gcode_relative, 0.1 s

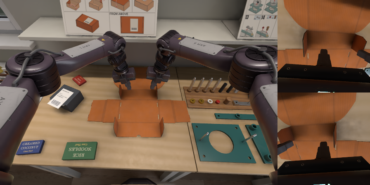R 619 -75 94, 0 20 -98, -1 -98 -20, 0. L 620 55 87, 0 -21 -98, -1 -98 21, 0. Base. Head 0 51. Camera 132 0 647, 63 0 -78, 0 -100 0

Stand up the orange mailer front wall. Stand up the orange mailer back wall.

T1 G91 G1 X1.1 Y-2.8 Z-0.5 A-0.2 B0.2 C0.0 S15.0
T2 G91 G1 X-9.0 Y2.2 Z0.6 A0.5 B-2.3 C0.3 S15.0
